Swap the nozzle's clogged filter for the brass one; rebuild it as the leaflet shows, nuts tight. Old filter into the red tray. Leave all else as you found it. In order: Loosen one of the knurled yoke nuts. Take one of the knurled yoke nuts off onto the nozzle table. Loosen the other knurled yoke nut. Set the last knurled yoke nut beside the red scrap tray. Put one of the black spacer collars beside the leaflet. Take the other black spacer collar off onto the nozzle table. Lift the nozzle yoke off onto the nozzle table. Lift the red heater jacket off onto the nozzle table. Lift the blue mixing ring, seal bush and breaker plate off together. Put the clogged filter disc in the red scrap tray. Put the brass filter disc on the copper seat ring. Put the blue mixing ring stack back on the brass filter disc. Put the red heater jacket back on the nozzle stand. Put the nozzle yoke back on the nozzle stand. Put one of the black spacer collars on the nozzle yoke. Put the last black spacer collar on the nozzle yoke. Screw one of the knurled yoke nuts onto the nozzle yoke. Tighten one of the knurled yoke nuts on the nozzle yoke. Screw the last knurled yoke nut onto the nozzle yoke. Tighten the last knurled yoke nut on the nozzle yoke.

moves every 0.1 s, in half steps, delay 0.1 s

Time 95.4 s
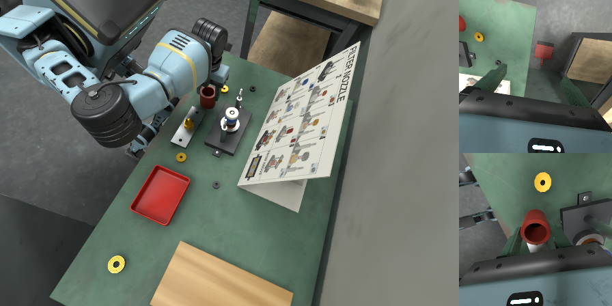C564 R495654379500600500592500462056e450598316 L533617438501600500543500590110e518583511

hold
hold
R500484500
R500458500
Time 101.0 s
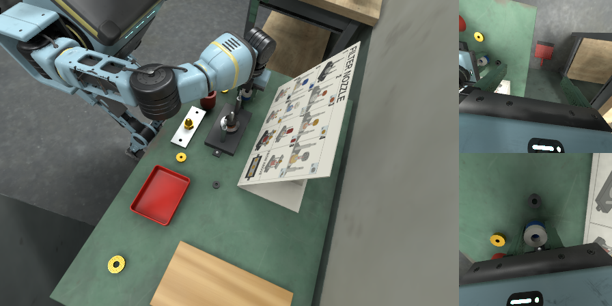C564 R528663387500600500592500462050e467606338 L533617438501600500543500590110e518583511

hold
R500494500
R500480500
R500464500
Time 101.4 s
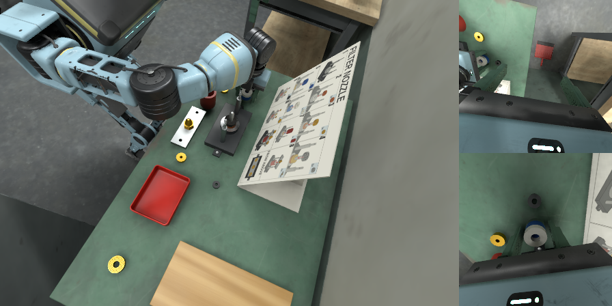C564 R528662387500600500592500462050e467605338 L533617438501600500543500590110e518583511

R499452502
R496444492
R486436469
R475438444500500500503
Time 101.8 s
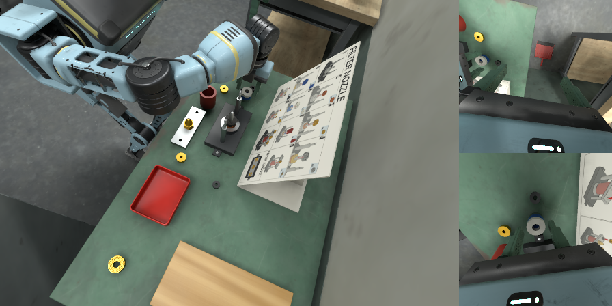C564 R528651386500600500592500462050e465599337 L533617438501600500543500590110e518583511

R465456421
R461476405
R458492400
R460506407e442504431
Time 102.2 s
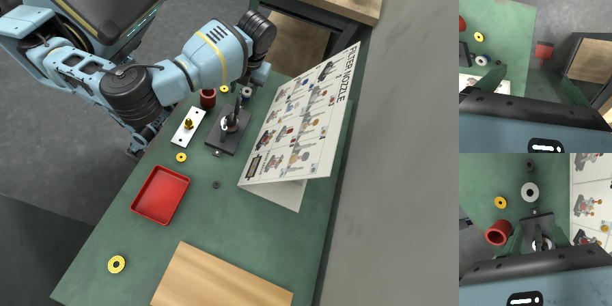C564 R520642367500600500592500462053e454597321 L533617438501600500543500590110e518583511

R467524425e453508447
R477534448
R489536474
R499530494
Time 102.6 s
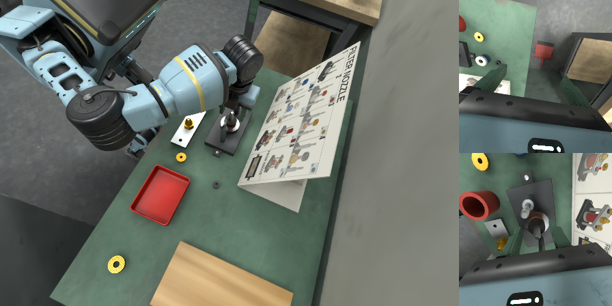C564 R514648353500600500592500462053e447600313 L533617438501600500543500590110e518583511

hold
hold
R500500500500500500478
hold
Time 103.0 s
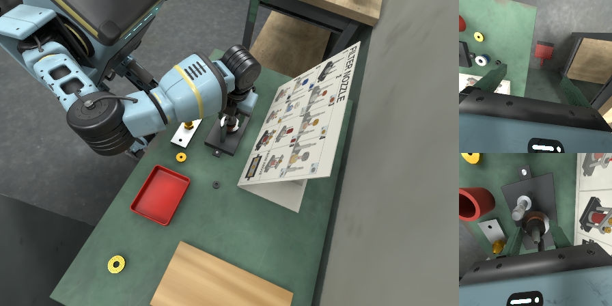C564 R514650353500600500592500462053e447601313 L533617438501600500543500590110e518583511

hold
hold
hold
R500500500500500500493
R500500500500500500504
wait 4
R500476500
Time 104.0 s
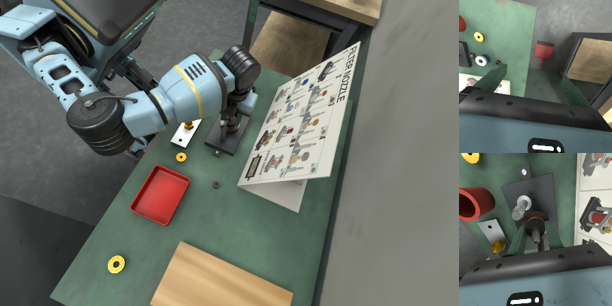C564 R514650353500600500592500462037e447601313 L533617438501600500543500590110e518583511

R500450500
R499434502
R497428500
R497418498
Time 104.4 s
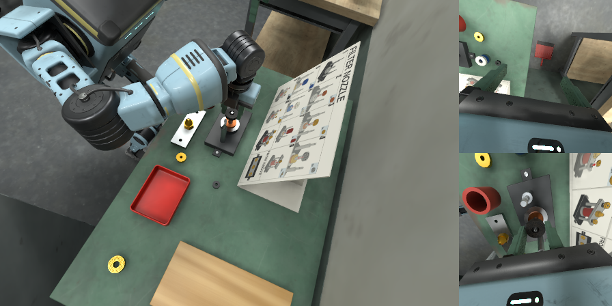C564 R514637353499600500592501462037e447595314 L533617438501600500543500590110e518583511

R493410492
R483410480
R472416464
R457436445e452470477
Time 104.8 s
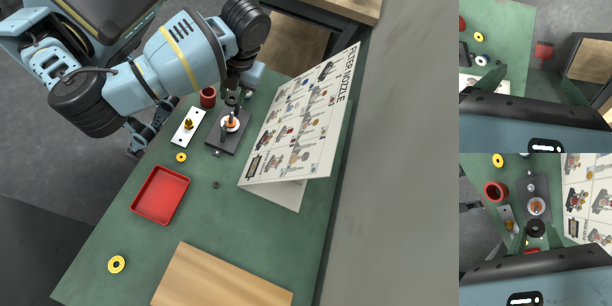C564 R509616347500600500593500462037e444587315 L533617438501600500543500590110e518583511

R445460431
R438490426
R438514423
R439528424
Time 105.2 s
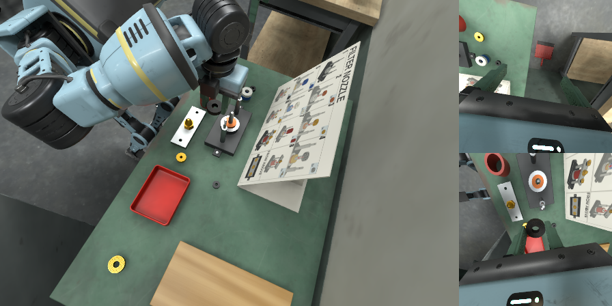C564 R497615332500600500592500462037e430587305 L533617438501600500543500590110e518583511

R440538427
R441546428
R445550431e428534466
R447556435e429532471
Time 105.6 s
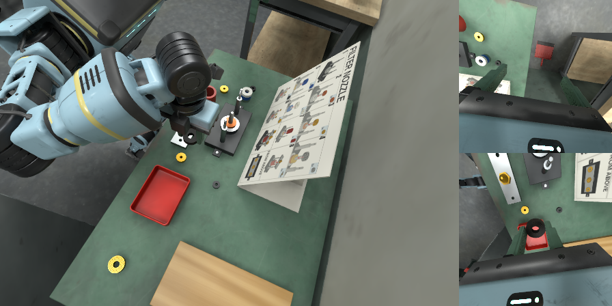C564 R483626315500600500592500462037e414595296 L533617438500600500543500590110e518583511

R450558437498500499500
R449562439
R452566441
R458570446
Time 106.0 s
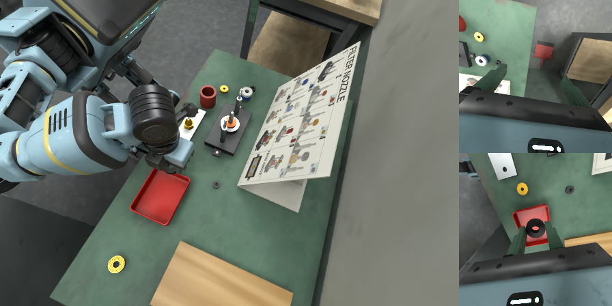C564 R473640301500600500593500462037e399604291 L533617438501600500543500590110e518583511

R462568454
R474558468
R486542482
R495522494
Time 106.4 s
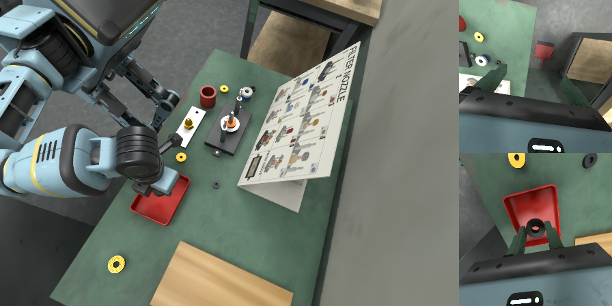C564 R468651295500600500593500462037e391610290 L533617438501600500543500590110e518583511

hold
hold
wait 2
R500514497
R500530497
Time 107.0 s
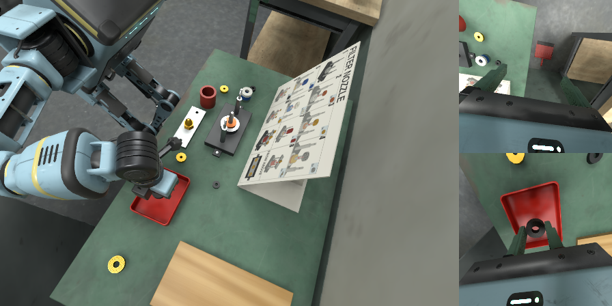C564 R468652295500600500593500462037e391611290 L533617438501600500543500590110e518583511

R498540499
R498540499
R498532499
R500518500
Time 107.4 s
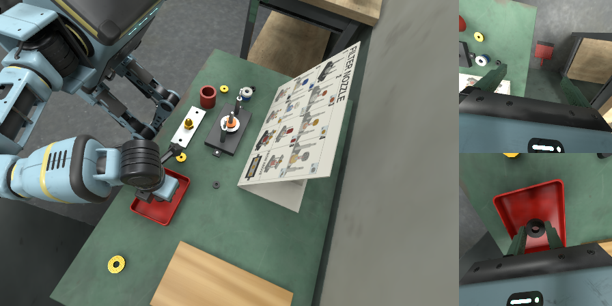C564 R467660295500600500593500462037e390613290 L533617438501600500543500590110e518583511

R500508500
hold
hold
R500500500
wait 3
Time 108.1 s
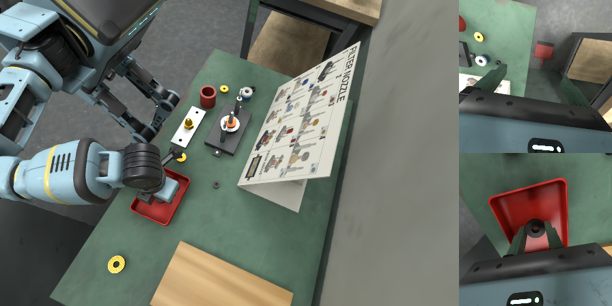C564 R467662295500600500593500462037e390613290 L533617438501600500543500590110e518583511

R500500500500500500514
hold
hold
hold
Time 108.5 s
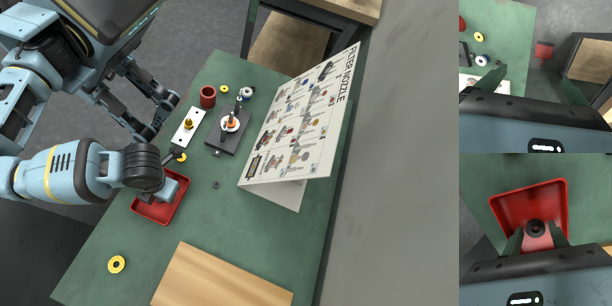C564 R467662295500600500593500462051e390613290 L533617438501600500543500590110e518583511

R500490500
R500466500
R497446490
R486444469
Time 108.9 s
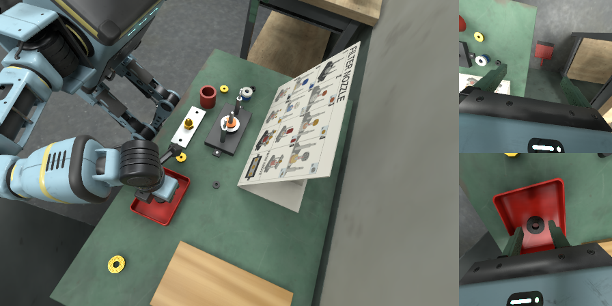C564 R467653293500600500593500462051e390612290 L533617438501600500543500590110e518583511

R471454443500502500505
R457476417
R451496405500500500500
R449508401
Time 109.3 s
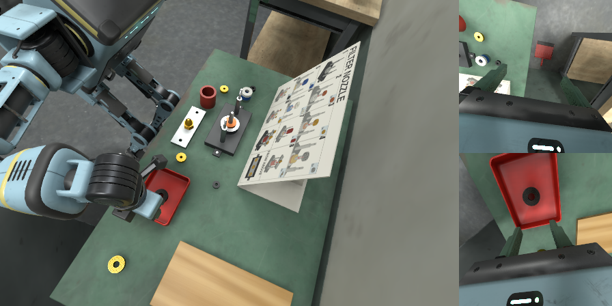C564 R458649275500600500592500462056e384612291 L533617438501600500543500590110e518583511

R452514401
R452522404
R457526415e489500502 Le500500500
R469526439
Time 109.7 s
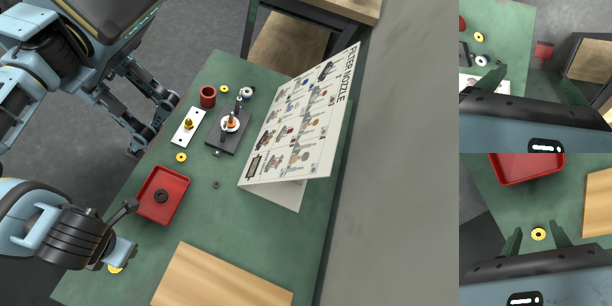C564 R448654255500600500592500462056e380613291 L533617438501600500543500590110e518583511

R480520460
hold
R498502496
hold
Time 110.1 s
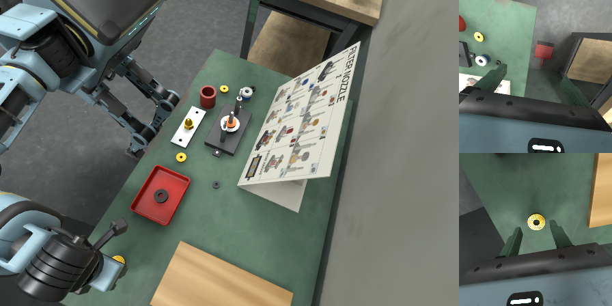C564 R446656251500600500592500462056e380614291 L533617438501600500543500590110e518583511

hold
hold
R502514501
R504526501
R502532501
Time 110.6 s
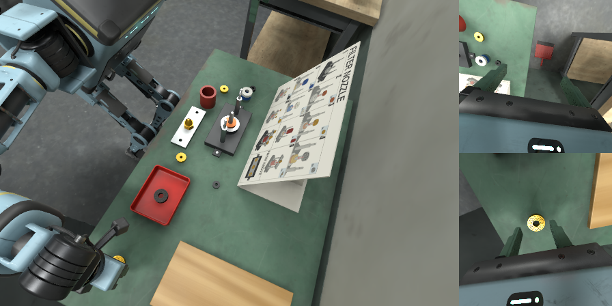C564 R446659252500600500592500462056e380614291 L533617438501600500543500590110e518583511

R502528501
R500518500
hold
hold
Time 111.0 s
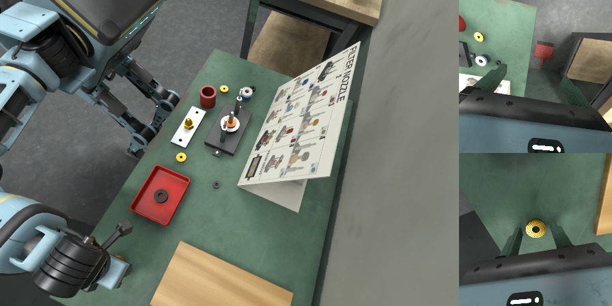C564 R447663252500600500592500462056e380615291 L533617438501600500543500590110e518583511

R500500500500500500476
hold
hold
hold
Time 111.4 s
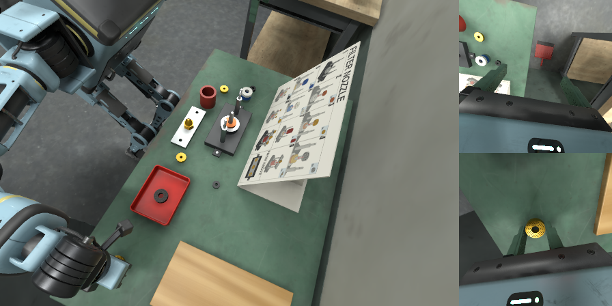C564 R447663252500600500592500462037e380615291 L533617438501600500543500590110e518583511

hold
R500500500500500500493
R500500500500500500504
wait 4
R500488500
R502474504
R514456521
R527442540
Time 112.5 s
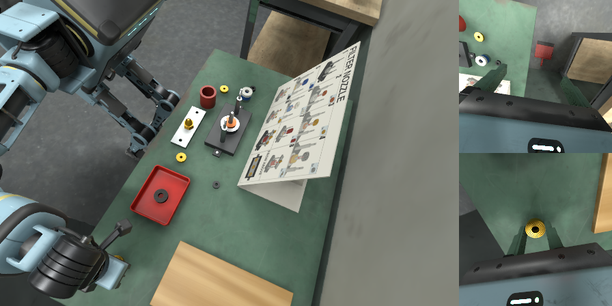C564 R448657253500600500592500462037e380614291 L533617438501600500543500590110e518583511

R541436559
R550438573
R554444581e536476499
R556448582e537472501
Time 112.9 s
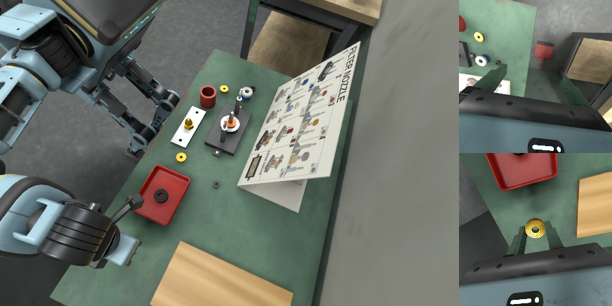C564 R458644269500600500592500462037e386610291 L533616438501600500543500590110e518583511

R556450582
R556454582
R557456583
R558460586
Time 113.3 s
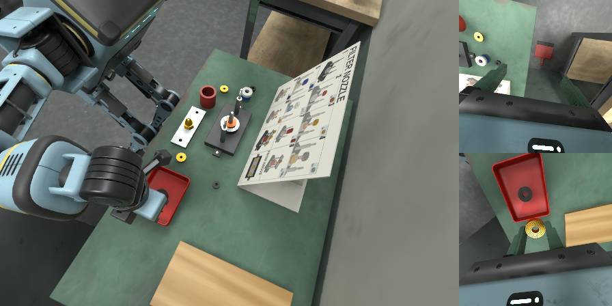C564 R469635285500600500592500462037e397605291 L533617438501600500543500590110e518583511

R559462587
R559464587
R559464587e567464521
R559468587
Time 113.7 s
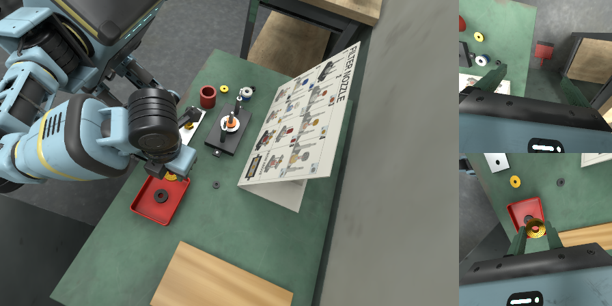C564 R483626307500600500592500462037e411599294 L533616438501600500543500590110e518583511

R561472589
R563478590
R564482591
R563490593
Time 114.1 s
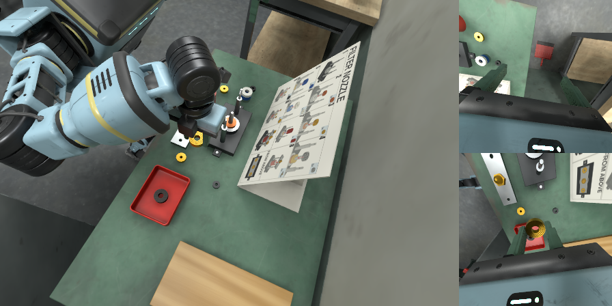C564 R495621324500600500592500461037e428593302 L533617438501600500543500590110e518583511

R560500590e569480547
R560512590
R556534582
R548558569
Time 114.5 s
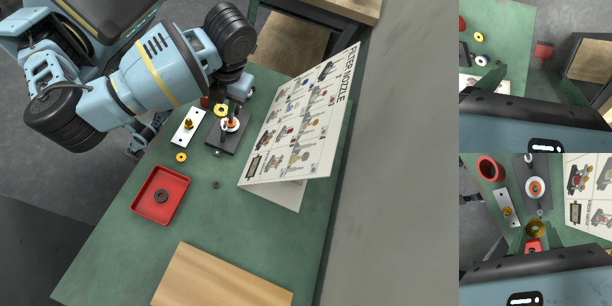C564 R508622344500600499592500462037e443591313 L533617438501600500543500590110e518583511

R532566544
R514562521
R504542505
R500522500
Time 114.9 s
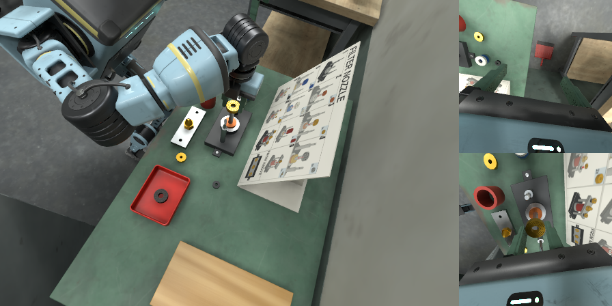C564 R514636353500600500592500461037e448597314 L533617438501600500543500590110e518583511

R500508500
hold
hold
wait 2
R500512500
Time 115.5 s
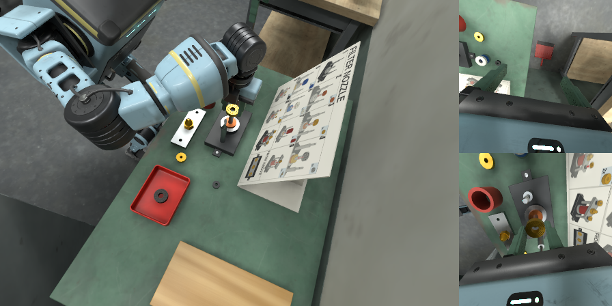C564 R514637353500600500592500462037e448598314 L533617438501600500543500590110e518583511

R500526500
R500534500
R500534500
R498534499
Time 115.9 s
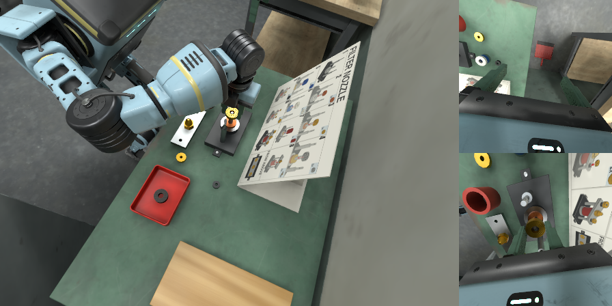C564 R514643353500600500592500462037e448601313 L533617438501600500543500590110e518583511

R500534500e500508497
R500530500
R500522500
hold
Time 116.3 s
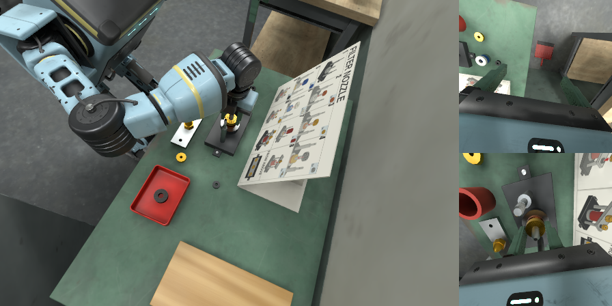C564 R514651353500600500592500462037e447603312 L533617438501600500543500590110e518583511

R500502500
hold
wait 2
R500502500500500500514
hold
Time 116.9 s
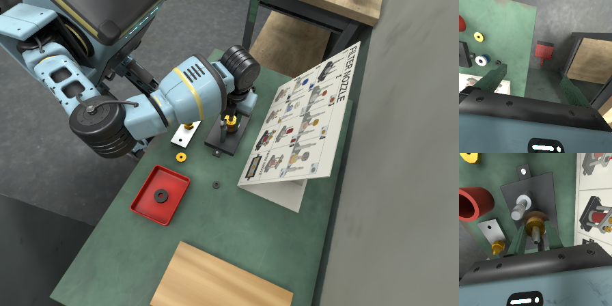C564 R514651353500600500592500462046e447603312 L533617438501600500543500590110e518583511

hold
hold
R500492500
R500476500
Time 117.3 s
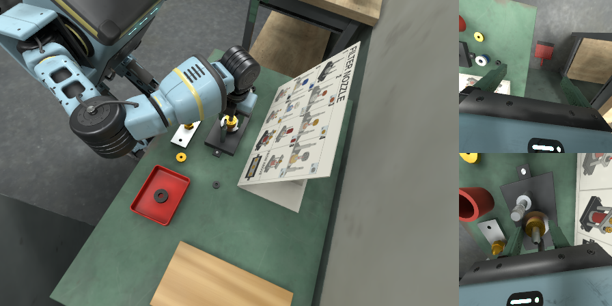C564 R514650353500600500592500462051e447603312 L533617438501600500543500590110e518583511

R504466508
R511468526
R521478548500500500505
R530490570
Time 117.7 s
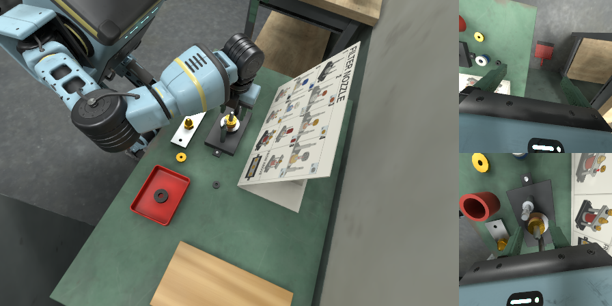C564 R517644360500600500592500461056e451600317 L533616438501600500543500590110e518583511

R536502582
R536510585
R536516582
R534520578
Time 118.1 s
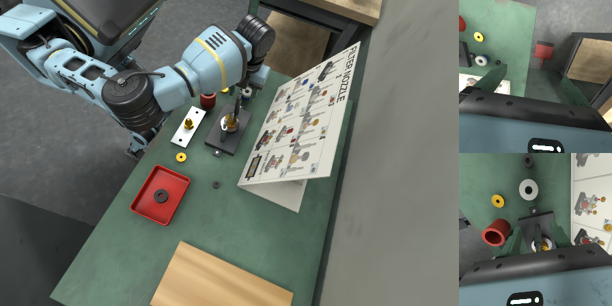C564 R524646376500600499592500462056e462600330 L533617438501600500543500590110e518583511

R527522563
R520522543
R510516523
R504508508
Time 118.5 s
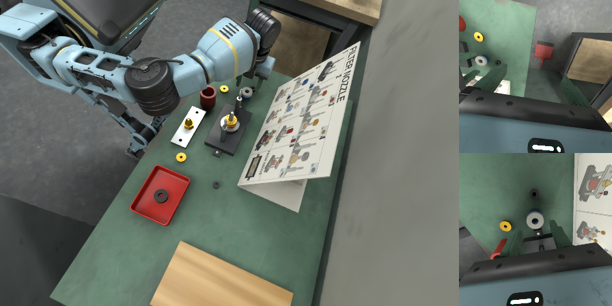C564 R528650387500600499592500461056e467602339 L533617438501600500543500590110e518583511

hold
hold
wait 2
R499522502
R499548502
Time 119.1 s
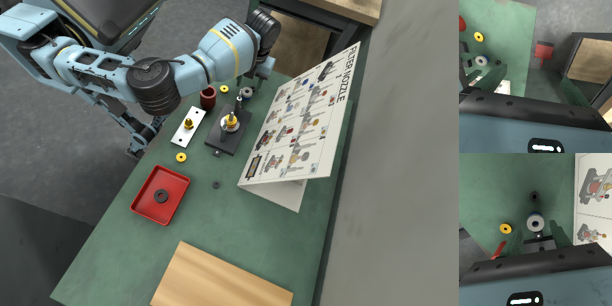C564 R528652387500600500592499462056e467603339 L533616438501600500543500590110e518583511

R500558500e502526494
R500554500e502522497
R500532500e501512498
hold
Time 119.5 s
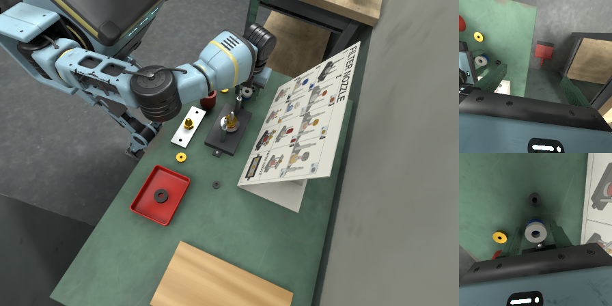C564 R528662387500600500592500462056e468608338 L533616438501600500543500590110e518583511

hold
R500500500502500501474
hold
hold
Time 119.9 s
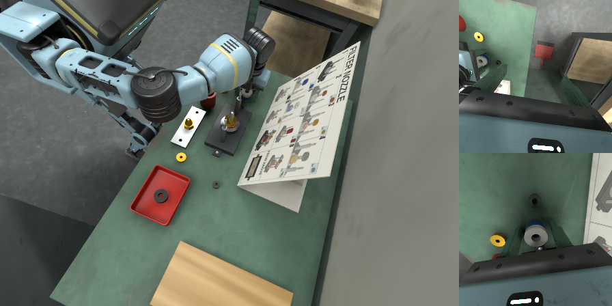C564 R528663387500600500592500462040e468608338 L533617438501600500543500590110e518583511

hold
hold
hold
R500488500
R500472500500500500490
